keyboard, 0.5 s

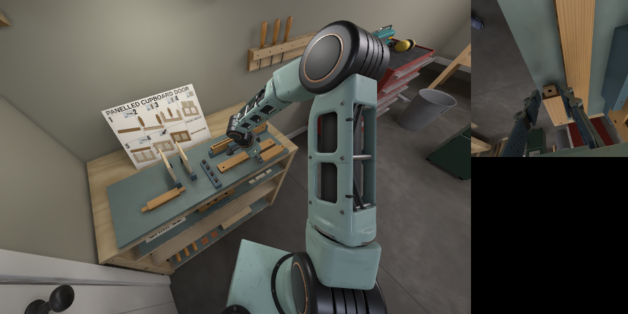R 105 638 494, 36 91 23, -56 1 83, 40. Base. Camera 1524, 0 79 62, 100 0 0

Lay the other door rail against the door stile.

> d6 f15 w4 x40
